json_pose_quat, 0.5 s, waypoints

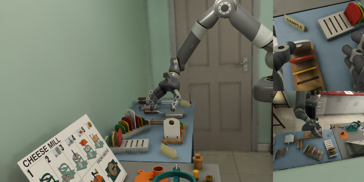R 571 326 1023, 1 71 -70, 100 2 3, 97, tips 0 -59 176, 30 73 178, 0 61 178, -30 73 178. Base. Camera -89 1503 1395, 56 -80 -20, -83 -56 -8
{"arm": {"position": [0.571, 0.326, 1.023], "rotation": [0.265, -0.642, -0.663, -0.279], "gripper": 0.097, "thumb": [0.000, -0.059, 0.176], "index": [0.030, 0.073, 0.178], "middle": [0.000, 0.061, 0.178], "ring": [-0.030, 0.073, 0.178]}, "base": [0.000, 0.000, 0.000]}

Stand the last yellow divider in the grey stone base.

{"arm": {"position": [0.538, 0.276, 0.965], "rotation": [0.303, -0.544, -0.747, -0.233], "gripper": 0.096}}
